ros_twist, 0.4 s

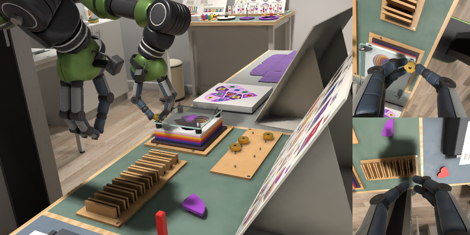R 407 -177 171, 0 0 -100, -1 -100 0, 7, tips 0 -13 145, 12 11 146, -12 11 146. L 341 117 81, 8 -1 -100, -97 -22 -8, 15, tips 0 16 144, 12 -16 146, -12 -16 146. Base. Camera 850 -637 414, -48 80 -36, 87 49 -8

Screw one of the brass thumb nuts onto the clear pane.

right_twist: {linear: {x: -0.001, y: -0.001, z: 0.000}, angular: {x: 0.00, y: 0.00, z: 0.00}}
right_gripper: {position: 0.007}
right_thumb: {thumb_x: 0.000, thumb_y: 0.000, thumb_z: 0.000}
right_index: {index_x: 0.000, index_y: 0.000, index_z: 0.000}
right_middle: {middle_x: 0.000, middle_y: 0.000, middle_z: 0.000}
left_twist: {linear: {x: 0.001, y: 0.006, z: -0.001}, angular: {x: 0.14, y: -0.03, z: -2.04}}
left_gripper: {position: 0.000}
left_thumb: {thumb_x: 0.000, thumb_y: 0.000, thumb_z: 0.000}
left_index: {index_x: 0.000, index_y: 0.000, index_z: 0.000}
left_middle: {middle_x: 0.000, middle_y: 0.004, middle_z: -0.001}
cmd_vel: {linear: {x: 0.000, y: 0.000}, angular: {z: 0.000}}
